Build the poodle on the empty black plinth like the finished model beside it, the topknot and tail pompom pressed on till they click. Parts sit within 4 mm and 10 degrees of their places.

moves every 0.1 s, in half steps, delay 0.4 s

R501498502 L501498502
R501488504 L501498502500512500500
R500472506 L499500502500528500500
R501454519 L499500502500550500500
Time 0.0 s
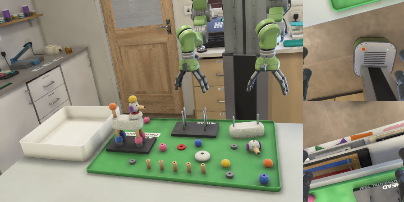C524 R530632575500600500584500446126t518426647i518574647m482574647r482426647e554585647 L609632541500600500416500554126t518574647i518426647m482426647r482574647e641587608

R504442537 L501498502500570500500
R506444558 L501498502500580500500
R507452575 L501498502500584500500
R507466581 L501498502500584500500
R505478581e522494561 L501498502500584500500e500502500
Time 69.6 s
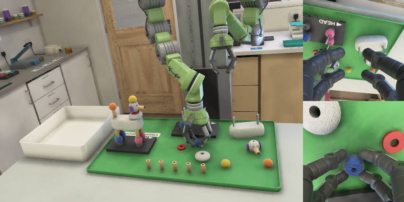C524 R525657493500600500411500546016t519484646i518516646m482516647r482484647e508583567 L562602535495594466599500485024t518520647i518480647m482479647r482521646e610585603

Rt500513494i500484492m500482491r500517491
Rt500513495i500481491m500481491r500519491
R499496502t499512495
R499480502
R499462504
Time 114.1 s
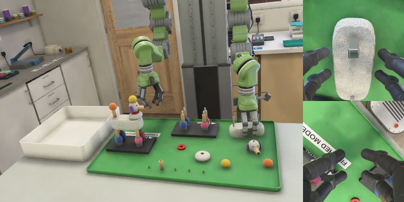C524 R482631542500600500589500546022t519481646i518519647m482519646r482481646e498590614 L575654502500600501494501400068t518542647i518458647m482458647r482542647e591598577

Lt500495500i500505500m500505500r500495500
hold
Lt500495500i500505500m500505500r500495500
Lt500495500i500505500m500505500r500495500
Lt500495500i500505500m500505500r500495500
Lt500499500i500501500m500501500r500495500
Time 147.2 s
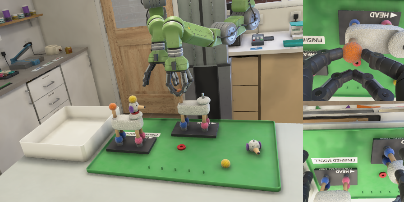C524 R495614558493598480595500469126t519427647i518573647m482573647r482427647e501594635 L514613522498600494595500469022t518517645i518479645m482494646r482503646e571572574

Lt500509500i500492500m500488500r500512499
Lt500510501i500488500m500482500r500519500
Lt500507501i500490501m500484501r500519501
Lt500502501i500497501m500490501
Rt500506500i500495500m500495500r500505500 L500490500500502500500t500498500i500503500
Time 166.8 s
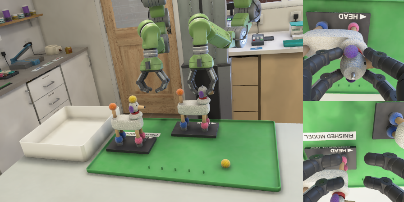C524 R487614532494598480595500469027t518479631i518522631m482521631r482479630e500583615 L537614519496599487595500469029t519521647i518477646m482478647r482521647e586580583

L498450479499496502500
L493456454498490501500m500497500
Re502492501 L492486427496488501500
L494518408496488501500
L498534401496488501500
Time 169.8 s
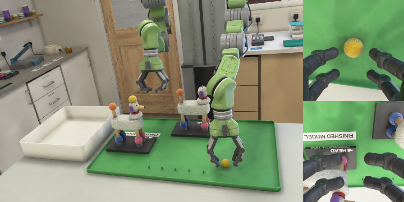C524 R487614532494598480595500469027t518479631i518522631m482521631r482479630e500582616 L543653452497598480599500487043t519529647i518471646m482471647r482529647e572577535

Lt500495500i500505500m500505500r500495500
Lt500495500m500505500r500495500
Lt500495500i500505500m500505500r500495500
Lt500495500i500505500m500505500r500495500
Lt500495500i500505500m500505500r500495500
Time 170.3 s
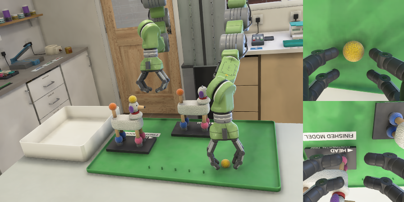C524 R487614532494598480595500469027t518479631i518522631m482521631r482479630e500582616 L543655452497598479599500487042t519529647i518471646m482471647r482529647e572577535

Lt500495500i500505500m500505500r500495500
Lt500499500i500499500m500505500r500495500
Lm500505500r500495500
Lm500505500r500495500
Li500501500m500505500r500495500
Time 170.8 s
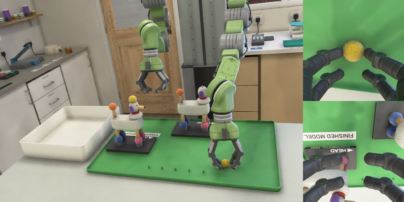C524 R487614532494598480595500469027t518479631i518522631m482521631r482479630e500582616 L543655452497598479599500487027t519521647i518478647m482479647r482521647e572577535

Li500501500m500505500r500495500
Lm500505500r500495500
Lm500505500r500495500
Lm500505500r500495500
Lm500506500r500495500
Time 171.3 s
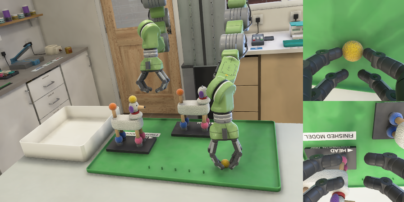C524 R487614532494598480595500469027t518479631i518522631m482521631r482479630e500582616 L543655452497598479599500487028t519520647i518477647m482486647r482514647e572577535

Lt500496499i500505499m500504498r500496498
Lt500491497i500512496m500510495r500490495
Lt500486495i500519493m500515491r500484491
Li500519493m500516491r500484491
L501494502t500487495r500484492
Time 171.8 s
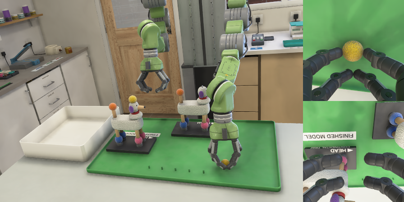C524 R487614532494598480595500469027t518479631i518522631m482521631r482479630e500582616 L543655452497598479599500487028t519520647i518477647m482492647r482508647e572577535

L501480504t500487495
L501460504
L500438508
L498420514
L498408527
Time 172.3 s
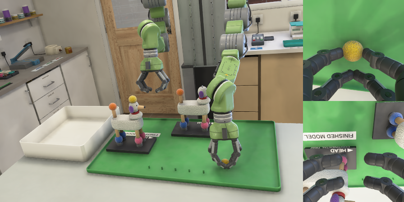C524 R487614532494598480595500469027t518479631i518522631m482521631r482479630e500582616 L543654452497598479599500487023t519518646i518479646m482495645r482505645e572577535

L498402541
L496404555
L493410567
L492420577
L492428585
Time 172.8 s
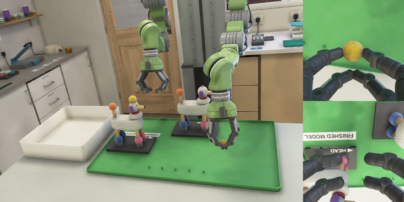C524 R487614532494598480595500469027t518479631i518522631m482521631r482479630e500582616 L543635456497598479599500487023t519518646i518479646m482495645r482505645e573577540

L492436591
L491442595e509494553
L492450598e507496554
L491456600
L490462597
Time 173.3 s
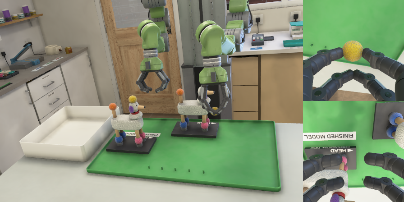C524 R487614532494598480595500469027t518479631i518522631m482521631r482479630e500582615 L541612475497598478599500487023t519518646i518479646m482495645r482505645e575576553

L492470591502502499500
L493480581
L493490567e513498533
L497502547e510506522
L498510529e510506515
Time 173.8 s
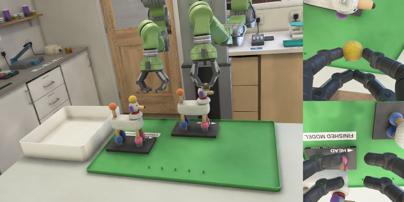C524 R487614532494598480595500469027t518479631i518522631m482521631r482479630e500581616 L538601499497597478599500487023t519518646i518479646m482495645r482505645e579574570

L497508516e506502508
L500502508502500501500e502500501
Le501500498
hold
L502500501
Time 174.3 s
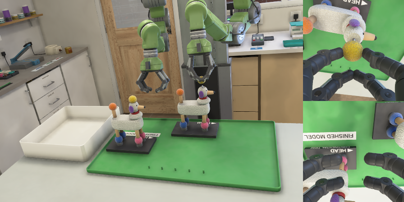C524 R487614532494598480595500469027t518479631i518522631m482521631r482479630e500581615 L536599514497598478599500486023t519518646i518479646m482495645r482505645e582574579

L504506499
L506512500
L504512501
L501510502
L499508502
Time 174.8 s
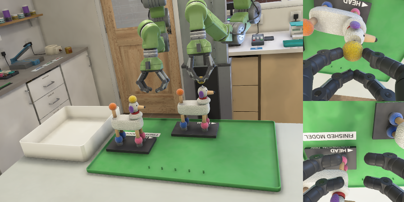C524 R487614532494598480595500469027t518479631i518522631m482521631r482479630e500581615 L536599515497598479599500486023t519518646i518479646m482495645r482505645e583574579

L501508502
L501508502
L501506502
hold
hold
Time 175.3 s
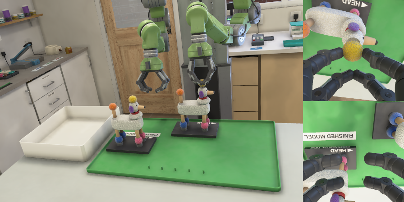C524 R487614532494598480595500469027t518479631i518522631m482521631r482479630e500581615 L537603514497598479599500486023t519518646i518479646m482495645r482505645e583576580

L501502502t500483492i500524490m500521488r500479488
L501504502t500470484i500541477m500536473r500464473
L501508502t500460473i500553460m500547455r500453455
L501514502i500554459m500547454r500453454
L502518501r500453455
L502522501t500462475m500546455
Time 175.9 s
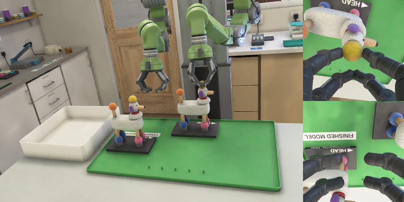C524 R487614532494598480595500469027t518479631i518522631m482521631r482479630e500581615 L537604514497598479599500486023t519518646i518479646m482495645r482505645e583577580

L501522502i500554460
hold
hold
R501500498 L502526501
L502530501
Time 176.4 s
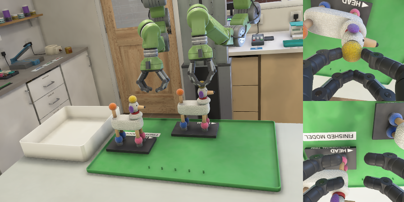C524 R487614532494598480595500469027t518479631i518522631m482521631r482479630e500581615 L537605514496598479599501486021t518516645i518479645m482496645r482504645e583578580

L501532502
L501534502
hold
hold
L500524500
L500516500
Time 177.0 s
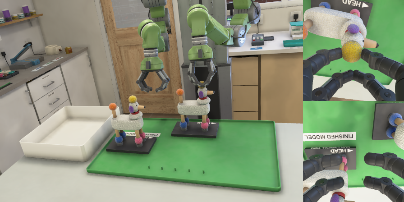C524 R487614532494598480595500469027t518479631i518522631m482521631r482479630e500582615 L537605515496598479599501486021t518516645i518478645m482496645r482504645e583578580

L502508501
L502502501t500470483i500545474m500539469r500461469
L502500501t500489495i500518494m500516492r500484492
Lt500501500i500500501m500500501r500500501
Lt500501500i500499500m500499500r500501500
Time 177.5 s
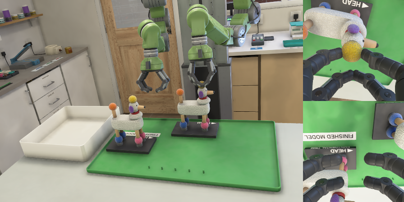C524 R487614532494598480595500469027t518479631i518522631m482521631r482479630e500582615 L537605514496598480599501486021t518516645i518479645m482496645r482504645e583578580

Lt500501500i500499500m500499499r500501499
L501502502t500501500i500499500m500499499r500501499
Lt500505500i500495500m500494500r500506500
Lt500512501i500490500m500483501r500517501
Lt500512501m500482501r500518501
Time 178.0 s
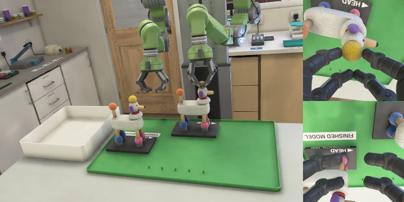C524 R487614532494598480595500469027t518479631i518522631m482521631r482479630e500582615 L537604514497598480599500486026t518519645i518476646m482493646r482507646e583577580

Lt500506501i500496500m500486501r500514501
L501496502t500499500i500501500
L503478503t500497500i500504500m500497500r500503500
L512462503498500499500i500505500m500498500
L538460505494500500500r500501500
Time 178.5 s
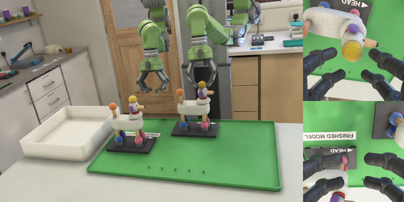C524 R487614532494598480595500469027t518479631i518522631m482521631r482479630e500581615 L537605514497598479599500486045t518529646i518468646m482480646r482520646e583578580

L569468508490500499500
L585482510489500501500
L588496512489500501500
L579510509492500500500
L561518506492500500500
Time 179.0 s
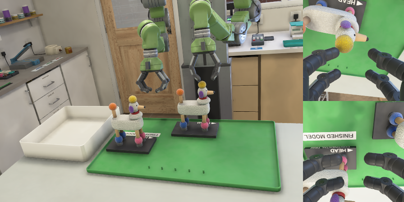C524 R487614532494598480595500469027t518479631i518522631m482521631r482479630e500581615 L540598515497597477599500486040t518528646i518472646m482473647r482527647e585575581

L538524505494500500500
L520524504496500499500
L508516502
hold
hold
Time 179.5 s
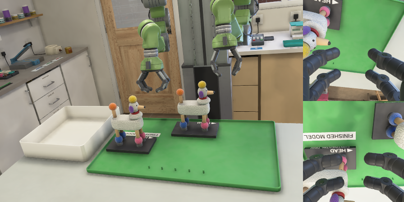C524 R487614532494598480595500469027t518479631i518522631m482521631r482479630e500581615 L561598517496595468599500486039t518528646i518472646m482473647r482527647e594581593

hold
hold
hold
hold
hold
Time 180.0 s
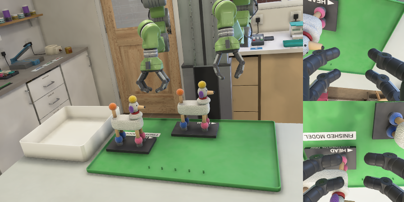C524 R487614532494598480595500469027t518479631i518522631m482521631r482479630e500581615 L564601517496594467599499486039t518528646i518473646m482473647r482527647e596584595

hold
hold
hold
hold
hold
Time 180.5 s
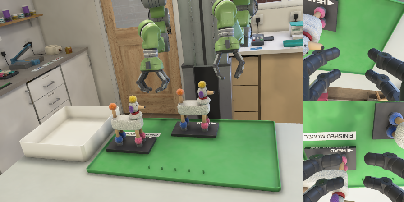C524 R487614532494598480595500469027t518479631i518522631m482521631r482479630e500581615 L564602517496594467599499486039t518528646i518473646m482473647r482527647e596584595

done
